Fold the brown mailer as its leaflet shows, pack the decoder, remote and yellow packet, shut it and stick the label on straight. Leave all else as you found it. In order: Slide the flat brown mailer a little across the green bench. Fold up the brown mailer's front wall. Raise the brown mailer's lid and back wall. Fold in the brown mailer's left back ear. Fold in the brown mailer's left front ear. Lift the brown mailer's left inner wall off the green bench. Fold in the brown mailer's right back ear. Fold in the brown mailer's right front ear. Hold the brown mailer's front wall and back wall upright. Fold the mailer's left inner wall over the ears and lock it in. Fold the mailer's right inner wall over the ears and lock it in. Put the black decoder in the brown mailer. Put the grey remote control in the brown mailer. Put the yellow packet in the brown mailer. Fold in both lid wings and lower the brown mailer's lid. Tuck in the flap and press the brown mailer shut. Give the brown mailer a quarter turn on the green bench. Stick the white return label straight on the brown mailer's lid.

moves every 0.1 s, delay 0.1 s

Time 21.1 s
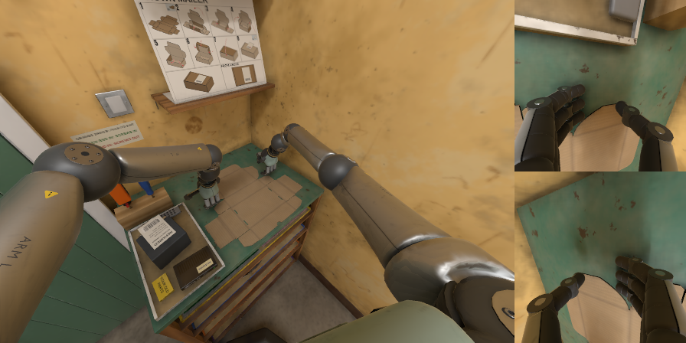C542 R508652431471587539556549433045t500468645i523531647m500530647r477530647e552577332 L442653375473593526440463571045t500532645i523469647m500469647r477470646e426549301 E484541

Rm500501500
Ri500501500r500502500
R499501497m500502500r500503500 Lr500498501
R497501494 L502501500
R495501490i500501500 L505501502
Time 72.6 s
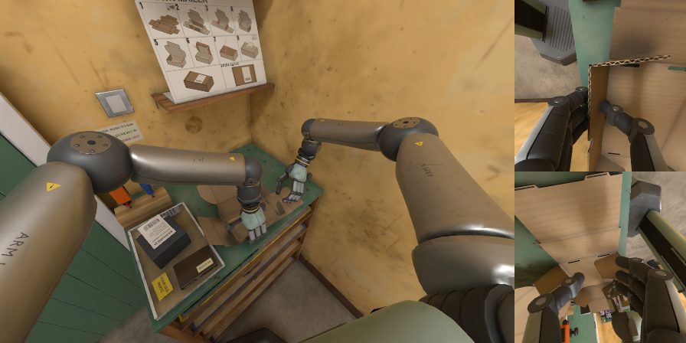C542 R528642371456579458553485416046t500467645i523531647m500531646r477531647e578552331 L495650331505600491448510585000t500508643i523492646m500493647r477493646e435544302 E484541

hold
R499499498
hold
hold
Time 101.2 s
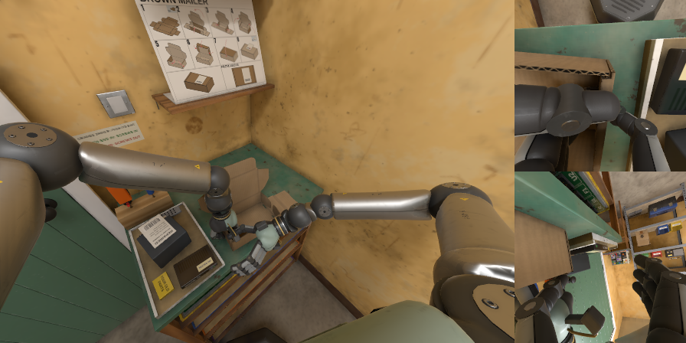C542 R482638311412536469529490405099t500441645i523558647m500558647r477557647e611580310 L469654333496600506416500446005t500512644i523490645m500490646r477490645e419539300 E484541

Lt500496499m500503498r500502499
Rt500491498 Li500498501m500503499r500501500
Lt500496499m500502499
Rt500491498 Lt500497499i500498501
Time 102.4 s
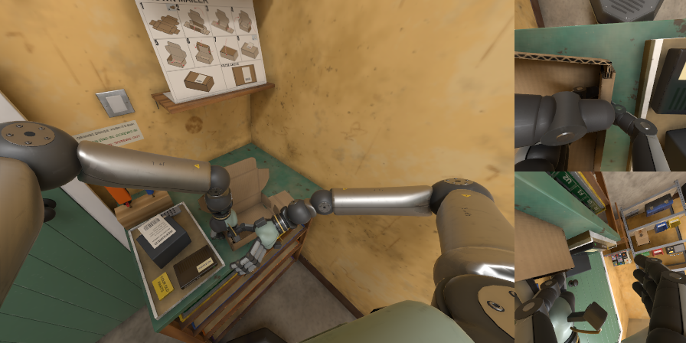C542 R482635311414538467528481406106t500434645i523558647m500558647r477557647e611577310 L470654332496600505416500446005t500513645i523490646m500490646r477489645e419538299 E484541

R502502500t500499499
R501506499t500500499
R502510498t500501499
R502513498t500502500
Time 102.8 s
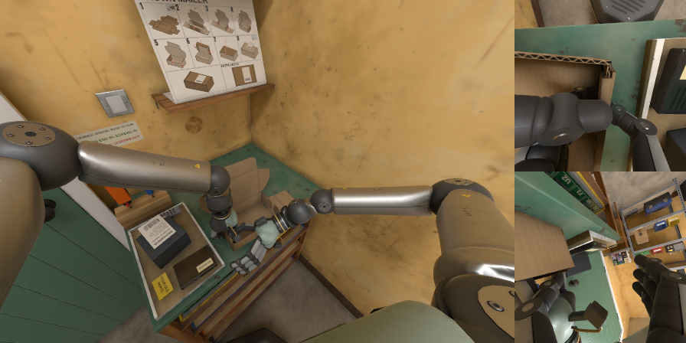C542 R482636311413537467528483406105t500435644i523558647m500558647r477557647e611578310 L470654332496600505416500446005t500512645i523489646m500489646r477489645e419538299 E484541

R503515498t500503500
R504518497
R504521497t500503501
R504523496t500503501
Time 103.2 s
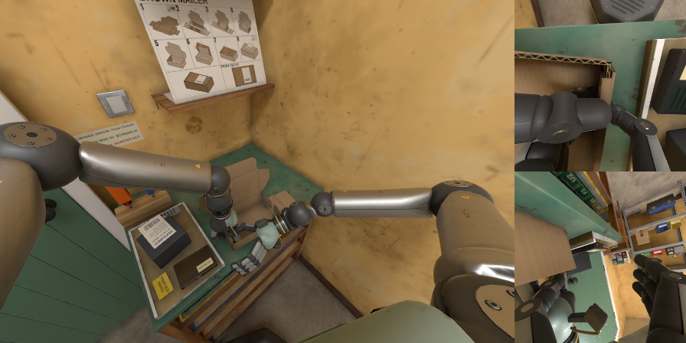C542 R482637312412536469529488405103t500437644i523558647m500558647r477557647e611579310 L470654333496600505416500445005t500512645i523489646m500489646r477489646e419539299 E484541

Rt500504501
R504521495
Rt500504501
R504520495t500504501
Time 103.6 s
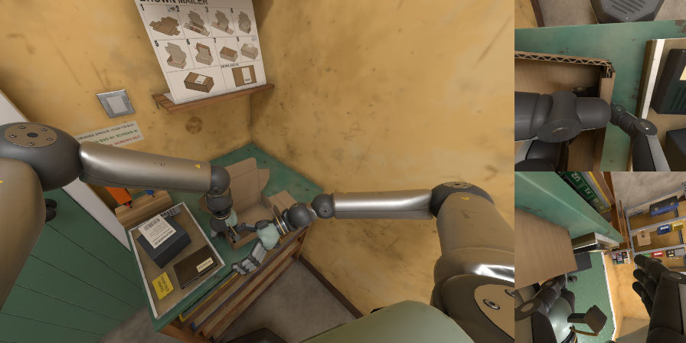C542 R482638312412536470529491405102t500438644i523558647m500558647r477557647e612579310 L470654333496600505416500445005t500512645i523489646m500489646r477489646e419539300 E484541

Rt500505502
hold
hold
Rt500506501 Lr500504498
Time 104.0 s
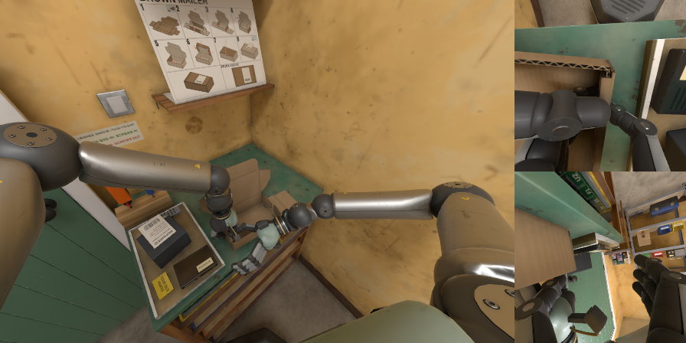C542 R482638312412536470529491405101t500439645i523558647m500558647r477557647e612579310 L470654333496600505416500446005t500512645i523489646m500489646r477489646e419539300 E484541

hold
hold
Rt500506501
hold
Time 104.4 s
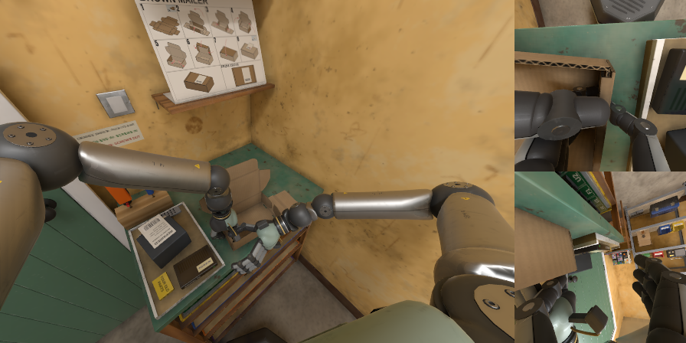C542 R482638312412536470528491405101t500439645i523558647m500558647r477557647e612579310 L470654333496600505416500446005t500512645i523489646m500489646r477489645e419539299 E484541

hold
hold
R503508495t500506501 L500500498t500495498
R502497496t500507501 L500498499t500496499i500501500m500501500r500500501
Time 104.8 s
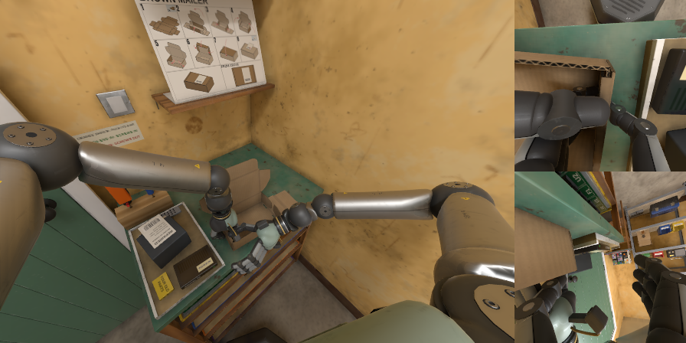C542 R483637312412537470528489405101t500439645i523558647m500558647r477557647e612579310 L470654333496600505416500446006t500512645i523489646m500489646r477489645e419539299 E484541

R501488498 L500496500t500485493i500507498m500507497r500506498
R502480500493501495500t500505501i500499500m500499500r500498500 L500495501501501500500t500475485i500512494m500513494r500512495
R513481509493505493500t500503500i500495500m500495500r500495500 Lt500472483i500515493m500516493r500515493
R525487517492508490500t500505500i500492500m500492500r500492500 L499497498
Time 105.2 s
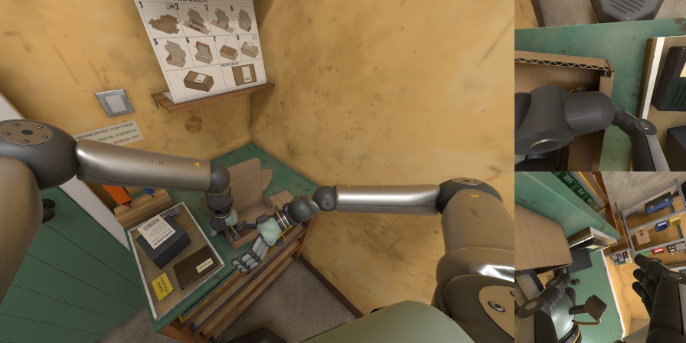C542 R486631313414541469523478405093t500445646i523557647m500556647r477556647e615574308 L470653332497600506415500447003t500511644i523490645m500489646r477489646e419537298 E484541

R533491522492509487500t500508499i500490500m500490500r500490500 L499499498
R534493525492509486500i500489500m500489500r500489500
R534494526492509486500t500506500i500490500m500490500r500495500e510481492
R534494525493509486500t500505500i500495500m500495500r500495500
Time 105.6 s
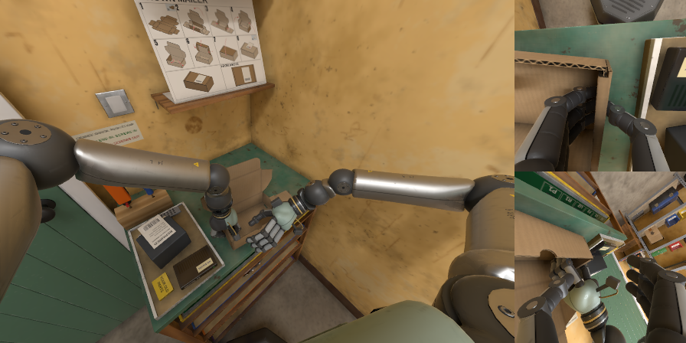C542 R501628324419554475504463407074t500452645i523544647m500544647r477545647e621566302 L470652332497600506416500447003t500510644i523490645m500490646r477489646e418537298 E484541

R534494525493510486500t500496500i500499500m500500499r500499500 L499500499
R534493525493510486500t500504500i500496500m500496500r500493500
R534494526493509486500t500498500i500499500m500499500r500499500 L500500500
R533496528492510486500t500503500i500499500m500498500r500498500 L500500502500501501500
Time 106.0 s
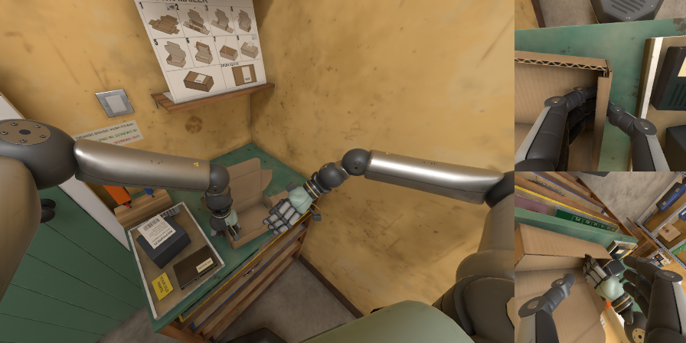C542 R518625337430568480479454414070t500453645i523541647m500541647r477541647e623561300 L470652333497600506415500447003t500510644i523490645m500490646r477489646e418537298 E484541

R531501531492511487500t500501500i500499500 L500500505
R529506534492512486500t500513499i500493500m500493500r500493500 L500500508500502500500
R526512536493512486500t500501500i500500499m500500501r500499500 L500500510500503500500
R524517538493512486500t500501500i500501500m500501500 L501499510500503500500
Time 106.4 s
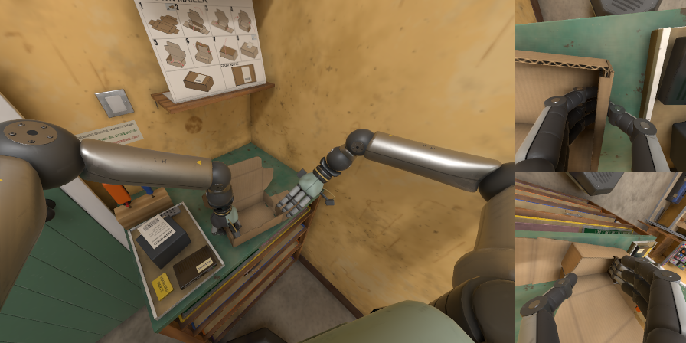C542 R530628351439578483458450424061t500459645i523537647m500538647r477538647e619560305 L470653336496600506414500449003t500511644i523490645m500490646r477489646e420538299 E484541

R522522538492512486500t500498500r500503500e474496528 L501499507
R519524537492511486500 L500500504501501500500
R518525536493510486500i500501500
R517525534493509487500
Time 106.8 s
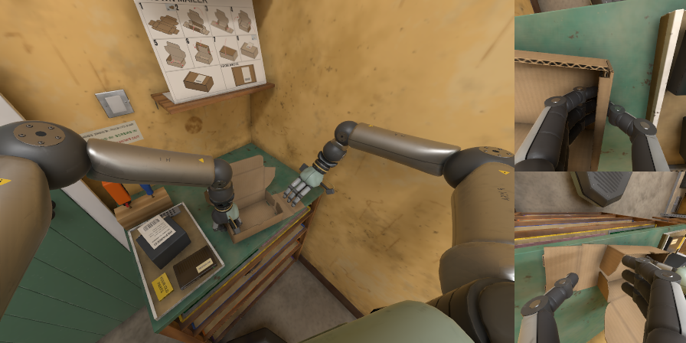C542 R540639367452586481437452439065t500457645i523540647m500540647r477540647e607559316 L471653339497600506413500451003t500510644i523490645m500490646r477489646e421538299 E484541

R514520528494508489500e461495527
R510514520496506491500e467492521
R505506510e481495511
R501502501
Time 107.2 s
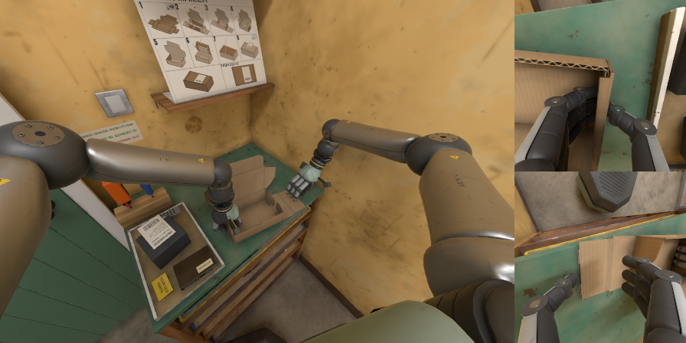C542 R545646376461590478426456449065t500457645i523541647m500540647r477540647e595556324 L471653338497600506413500451003t500510644i523490645m500490646r477489646e422538299 E484541

hold
hold
hold
R499499499
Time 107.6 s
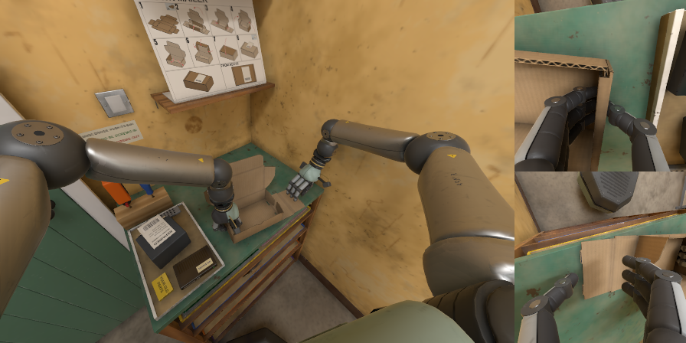C542 R545646377461590479426456449065t500457645i523541647m500540647r477540647e595556324 L471652339497600506413500451003t500510644i523490645m500490646r477489646e421538299 E484541

Lt500474485m500516493r500516493
L498500498
hold
L499499499
hold
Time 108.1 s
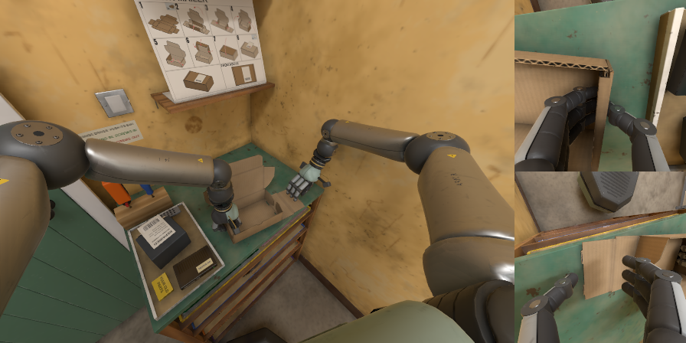C542 R545646377461590479426456448065t500457645i523541647m500540647r477540647e595556324 L470653339497600506413500451003t500511644i523490645m500490646r477489645e421538299 E484541

hold
R500506496500501499500 L498500498502500496500
R501511494500502499500 L496500497505501492500
R500509495 L494500497506501490500e470501491
L495499497506500490500
